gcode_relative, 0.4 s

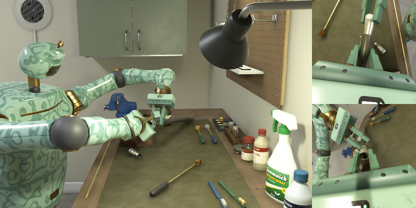R 477 193 1057, 8 98 -20, 68 -20 -70, 23. L 485 272 1043, -5 -56 -83, -99 11 -2, 28. Base. Camera 827 -1016 1397, -25 95 -20, 97 26 -1

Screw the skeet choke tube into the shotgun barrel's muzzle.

T1 G91 G1 X-0.6 Y0.5 Z-0.6 A0.5 B35.3 C-7.2 S37.3
T2 G91 G1 X0.0 Y0.0 Z0.0 A0.0 B0.0 C0.0 S0.5
